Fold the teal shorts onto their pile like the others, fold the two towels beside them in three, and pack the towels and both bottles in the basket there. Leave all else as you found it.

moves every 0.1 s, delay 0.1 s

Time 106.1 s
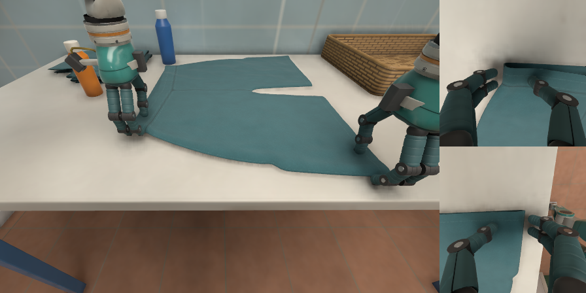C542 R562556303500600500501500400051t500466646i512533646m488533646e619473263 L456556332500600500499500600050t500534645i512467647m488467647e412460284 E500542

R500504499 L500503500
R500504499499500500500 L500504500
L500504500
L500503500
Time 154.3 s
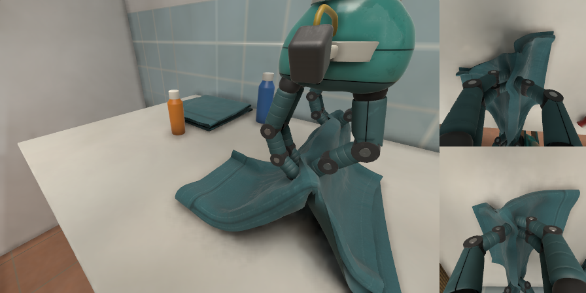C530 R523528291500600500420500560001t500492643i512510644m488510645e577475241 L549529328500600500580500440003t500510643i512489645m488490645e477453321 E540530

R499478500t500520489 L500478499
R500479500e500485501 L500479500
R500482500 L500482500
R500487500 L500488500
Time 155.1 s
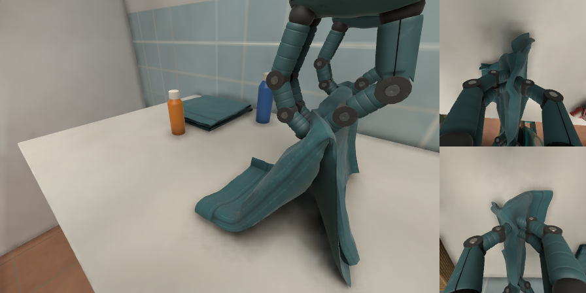C530 R522517291500600500420500560001t500492643i512510645m488510645e576469241 L549519328500600500580500440003t500510643i512489645m488490645e476448320 E540530

hold
L500500500
R500500500 L500499500
R500495500 L500493500
R500487500499499499500 L500486500499499499500
R500479500 L500478500
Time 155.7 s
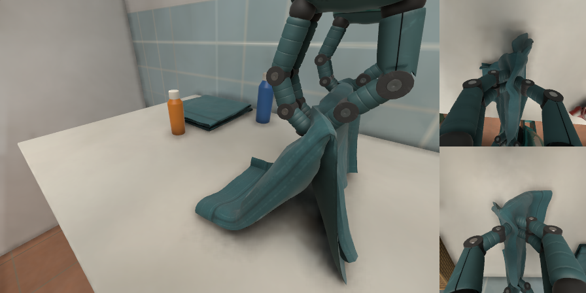C530 R523514291501600499420501559001t500492643i512510645m488510645e576467242 L549515328501600500581499441003t500510643i512489645m488490645e475447320 E540530

R499475500499498499500e497477502 L499473501499499499500
R501474500499498498500e497469500 L500471501499498498500
R502474500499498498500i500484493e496467499 L500472501498498498500
R502474501499499498500e495469498 L500473501
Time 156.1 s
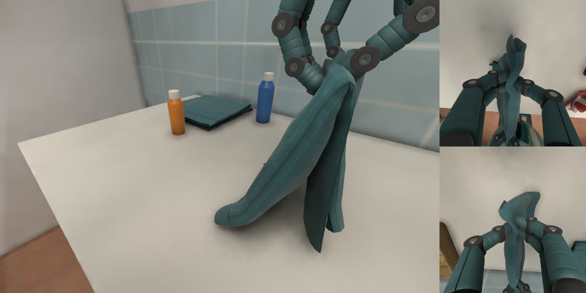C530 R523503291503600498418504557001t500492643i512510645m488510645e575455242 L549503328503600498582496443003t500510643i512489645m488490645e473441319 E540530

R502476501498499498500e494475499 L500475502499498499500
R502477500498498498500e494477498 L500476502499498498500
R503478500499497498500e494476497 L499477502499497497500
R505478500499493497500e493477497 L499478503498493496500
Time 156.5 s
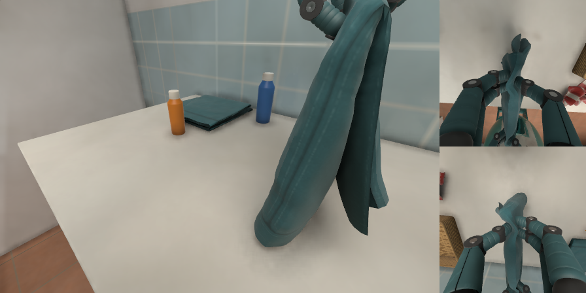C530 R524494291506600496417507555001t500492643i512510645m488510645e572447242 L549494329505600497583494445003t500510643i512489645m488490645e473438318 E540530

R507479500498490495500e492478497 L498479505498490496500
R510480500497489495500e493477496 L497481507498488495500
R513481500497488495500e494476494 L497482508498488495500
R515481500498488495500e495477492 L496482508498488495500
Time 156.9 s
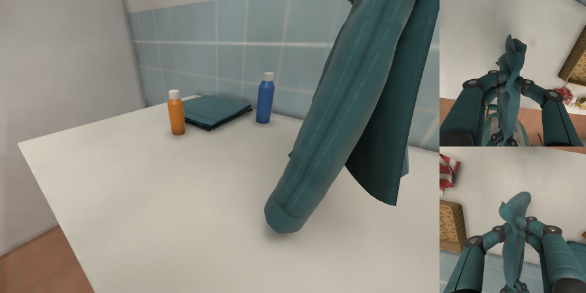C530 R528485291513599494410514542001t500492643i512510645m488509645e570437240 L548485331513599495590486459003t500510643i512489645m488490644e469435319 E540530

R516481499498488494500e495477491 L496481508498488494500
R517483499498488494500e496480491 L495484508498488495500
R516486501498488495500e498486493 L495487508497488495500
R515485501498488495500e497485492 L495485506498488495500
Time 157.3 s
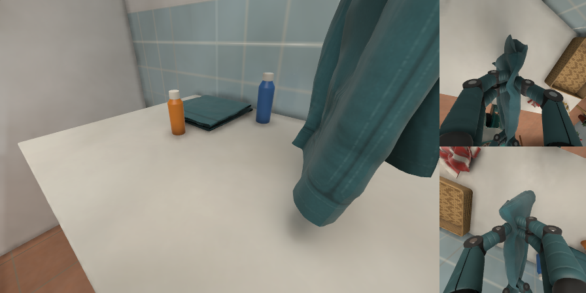C530 R536477292523597495405523522000t500492643i512510645m488509645e568426235 L546477335523597495595477478002t500509643i512489645m488490644e462432319 E540530

R515486501499488495500e497485492 L495487504499488495500
R514486502500488495500e499487492 L495487503500488495500
R514487502500488495500 L495488503500488495500
R515489502500488495500 L494490503500488496500
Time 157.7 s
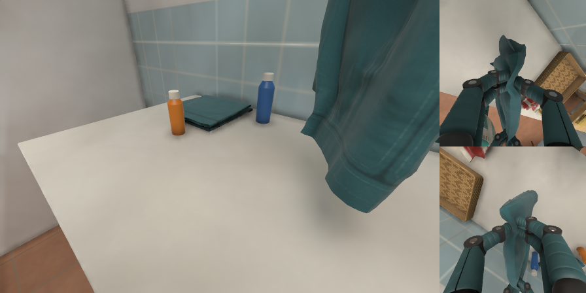C530 R542472293530595499405530504000t500492643i512510645m488509645e568421232 L544472337530595499595470496002t500509643i512489645m488490644e456429320 E540530

R516488503500488495500 L495488503501488496500e485490497
R515489503500488495500 L495489503501487496500
R515490503501488495500 L495490502500487495500
R515491504501488495500 L495491502500488495500
